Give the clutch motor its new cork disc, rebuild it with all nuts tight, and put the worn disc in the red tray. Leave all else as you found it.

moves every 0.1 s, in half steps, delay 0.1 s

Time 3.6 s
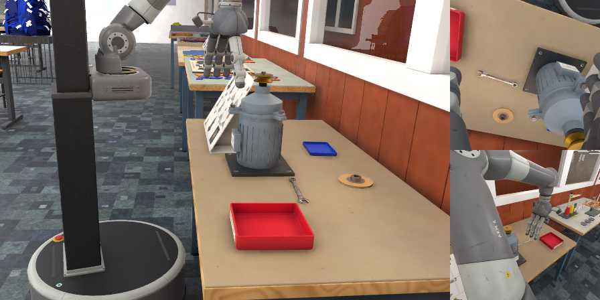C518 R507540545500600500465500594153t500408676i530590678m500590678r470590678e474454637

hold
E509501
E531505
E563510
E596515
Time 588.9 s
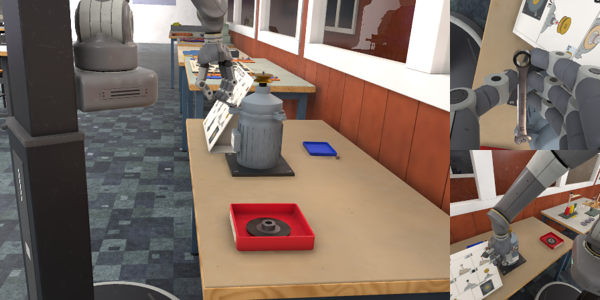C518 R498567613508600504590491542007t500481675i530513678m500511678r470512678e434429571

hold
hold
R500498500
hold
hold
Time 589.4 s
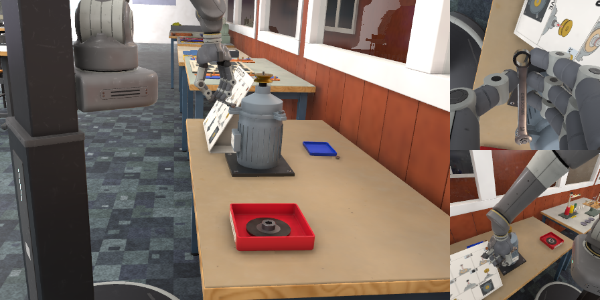C518 R497567614509600504590491542007t500481675i530513678m500511678r470513678e433429570

R496500504
R493500507
R491500509
R489500509
R489498511
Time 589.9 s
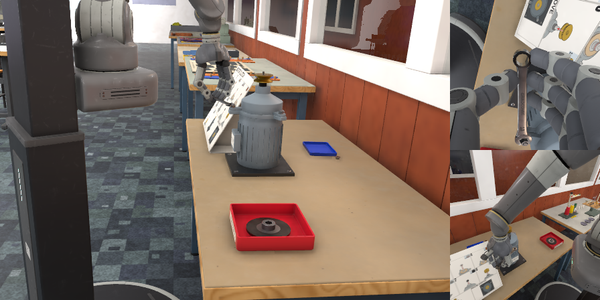C518 R496567616508600504590491542007t500481675i530513678m500511678r470513678e433429571

R491494511
R497476506500504500500e485494493
R504454504500508500500e482486482
R515442507500514500500e488488483
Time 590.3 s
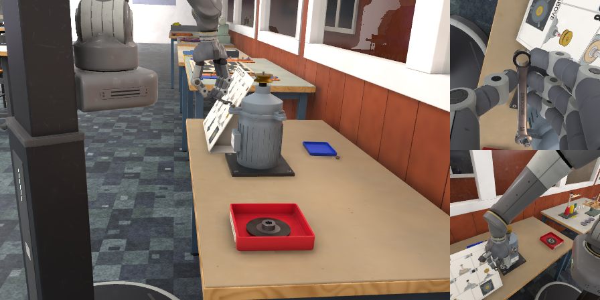C518 R494565618509600504591491541007t500481675i530513678m500511678r470513678e430429570

R533444515500522500500e494498497
R554450525500530500500
R575456531498538500500
R589466533498542500500
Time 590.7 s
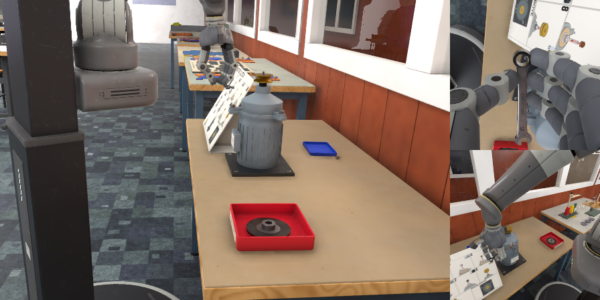C518 R501552621509600503596490525007t500481675i530513678m500511678r470513678e429428570

R597476533500546500500
R600480530500548500500
R600484524500548500500
R601486518502548498500
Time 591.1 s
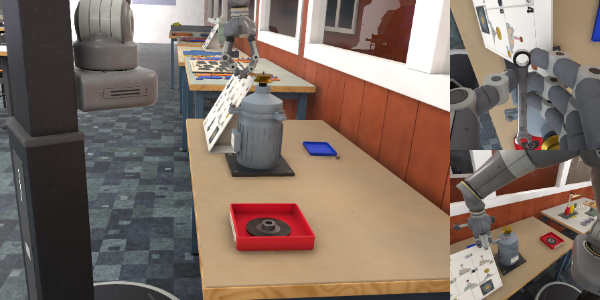C518 R519546627509600499599491495007t500481675i530513678m500511678r470513678e438438582

R601484512502548498500e562560540
R600484507500548500500
R600488503500546500500
R603494498502546498500
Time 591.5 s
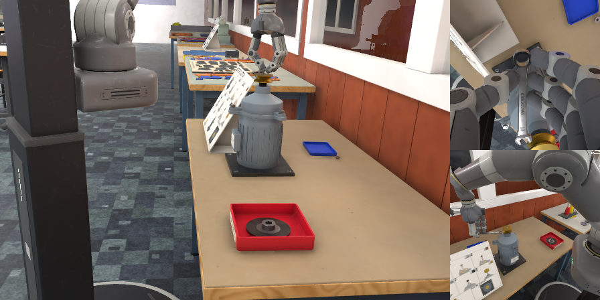C518 R544542631508600495589491454007t500481675i530513678m500511678r470513678e453452591

R601504492502546498500
R587522490502542498500
R573540491500536498500
R553558493500534498500
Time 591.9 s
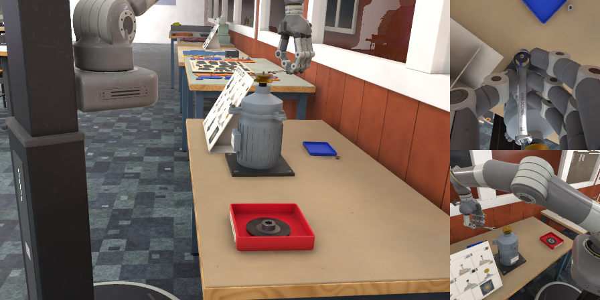C518 R566544630506600493567491427007t500481675i530513678m500511678r470513678e473466593

R539572494502532498500
R522572496502528498500
R510566497500522498500
R502550500
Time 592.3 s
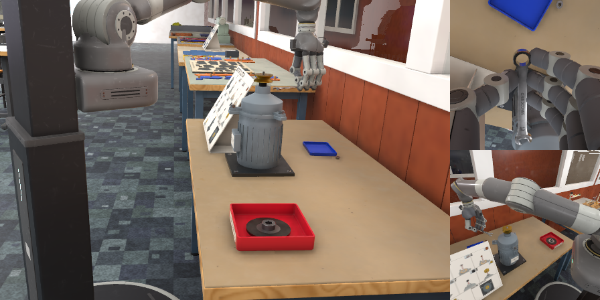C518 R575559628504600491547491412007t500481675i530513678m500511678r470513678e483479593

R500532502502502500500
R500514500
hold
R498498500
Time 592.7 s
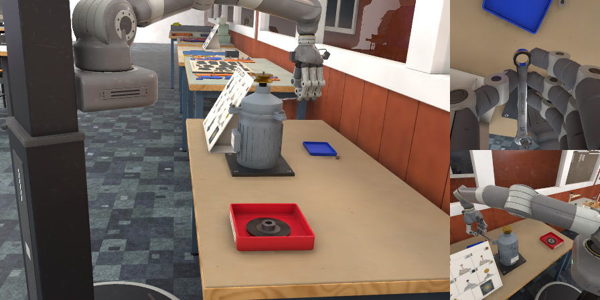C518 R575567628504600491543491410007t500481675i530513678m500511678r470513678e484483594

hold
hold
R496500498502500500500
R494500495504500502500
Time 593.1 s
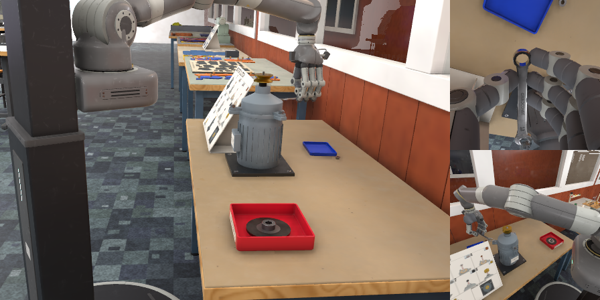C518 R575567628504600492543491410007t500481675i530513678m500511678r470513678e483483594

R493498493e494496503
R495500491
R494500495
R494498495
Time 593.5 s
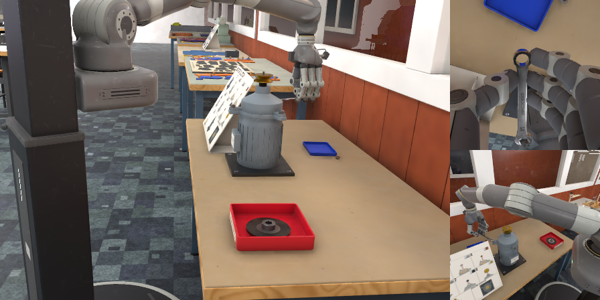C518 R574567627503600494543493410007t500481675i530513678m500511678r470513678e482481595

R495498493
R494498495
R496498498
R496500496
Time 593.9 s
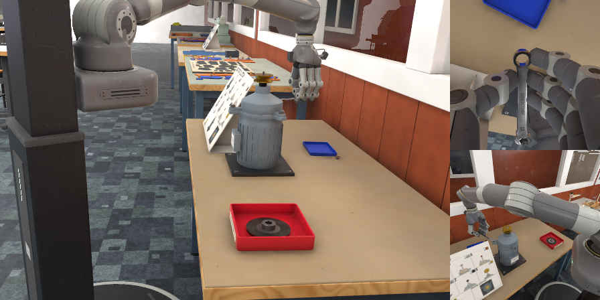C518 R573567626503600494543493410007t500481675i530513678m500511678r470513678e480480595

hold
hold
hold
hold
R498500498
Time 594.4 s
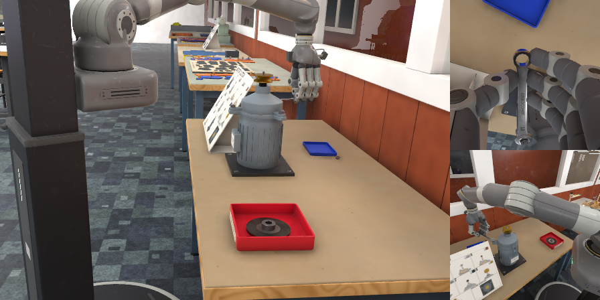C518 R572567626503600493543493410007t500481675i530513678m500511678r470513678e480480595

R496500496
R495498493
R495498493
R494500495
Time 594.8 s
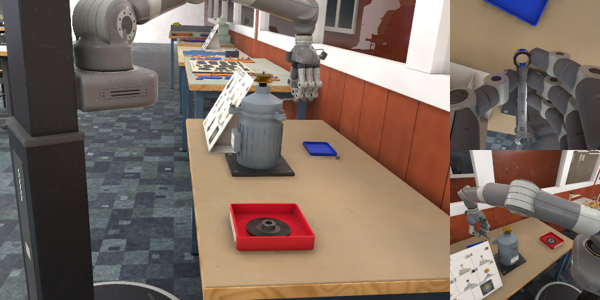C518 R572567625503600493543493410007t500481675i530513678m500511678r470513678e479479595

R496500498
R498498496500502500500
R501498494500504500500
R503500490500508500500
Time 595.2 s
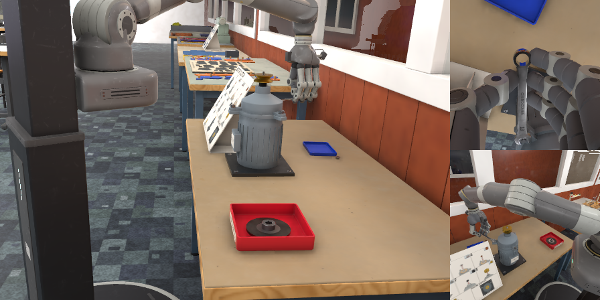C518 R571567624503600494542493410007t500481675i530513678m500511678r470513678e478478596

R505500486500512502500
R505500484500516502500
R506500480498520500500
R506498474498524500500
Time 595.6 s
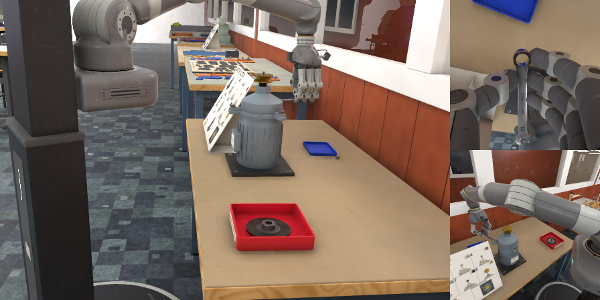C518 R572567621502600493533493406007t500481675i530513678m500511678r470513678e479478595

R507498471500526500500
R507500469500526500500
R505500468500528502500
R503500468500528502500
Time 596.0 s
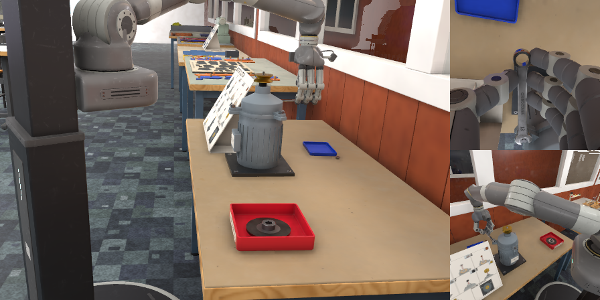C518 R574567616501600493516493402007t500481675i530513678m500511678r470513678e480479595

R501500470500526500500
R499498472500524500500
R498500474500522500500
R498500478498518500500
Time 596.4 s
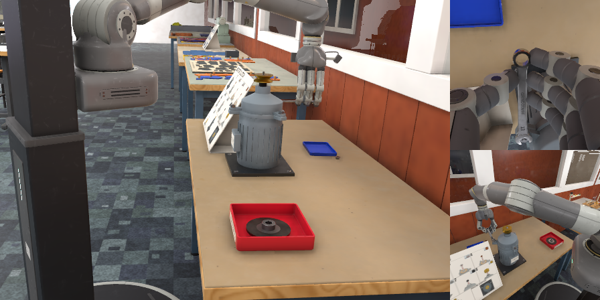C518 R574567610500600493496493400007t500481675i530512678m500511678r470513678e480478594

R498498482498514502500
R497500486500510502500
R497500490500508500500e493506505
hold
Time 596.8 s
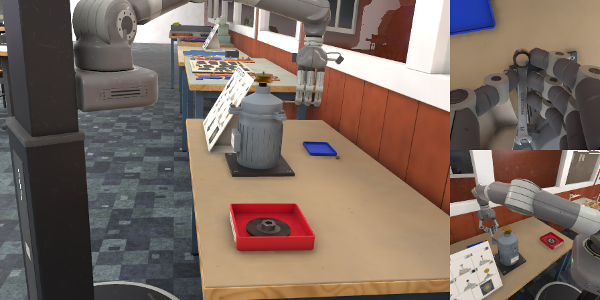C518 R574567606499600493485493401007t500481675i530512678m500511678r470513678e480478594

hold
hold
R498500498
R498500496
R497500490500508502500
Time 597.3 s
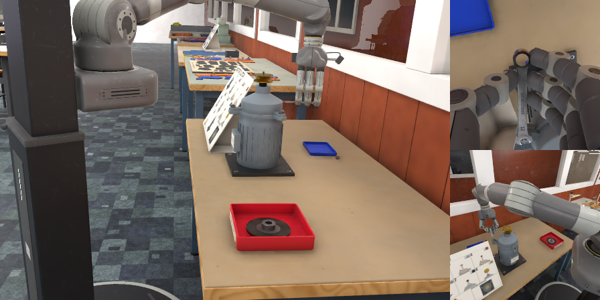C518 R574567606499600493484493402007t500481675i530512678m500511678r470513678e479479595

R496498482500516502500m500493497r500490496
R494498475500522500500
R493498473500524500500
R492500475500522500500
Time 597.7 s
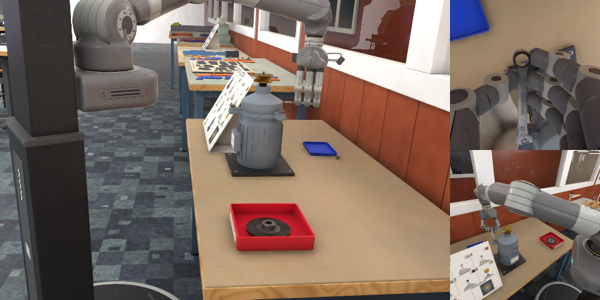C518 R574567603498600493474493404008t500481675i530512678m500511678r470513678e479479595

R492500479500516500500
R495498487500508502500
R497498494
hold
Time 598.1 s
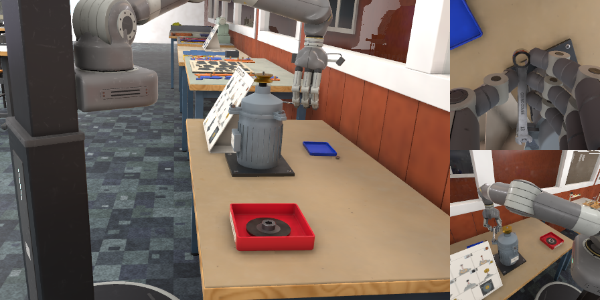C518 R573567600497600494463493408008t500480676i530512678m500511678r470513678e478478596

hold
R498500500498496500500
R500500504498492500500
R501500508500492500500
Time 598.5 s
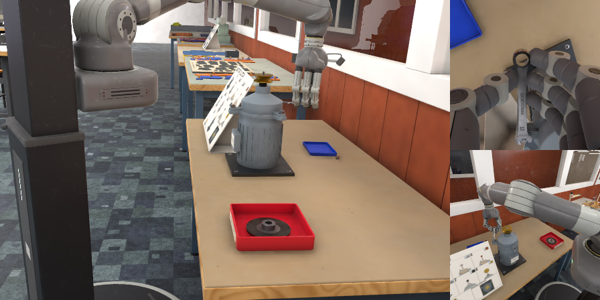C518 R573567600497600493463493407008t500480675i530512678m500511678r470512678e478479596

R503500508500492500500
R503498506
R506498503
hold
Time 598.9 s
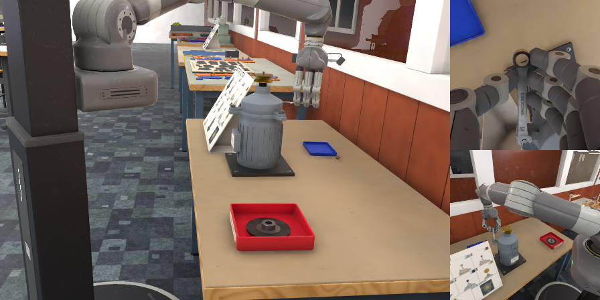C518 R573567601498600493468492406008t500481675i530512678m500511678r470513678e479479595

R502500500
hold
hold
R506498499
R510498499
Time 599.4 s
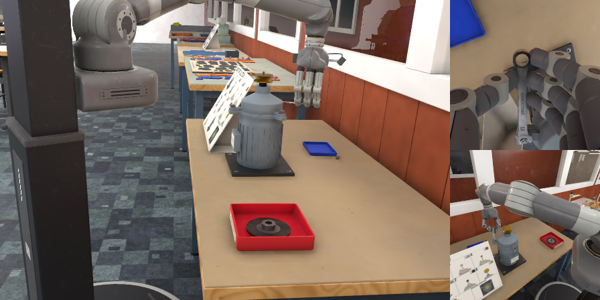C518 R574567601498600493468492405008t500481675i530512678m500511678r470513678e479479595

R514500499
R516500498
R516500498
R514496499502498500500
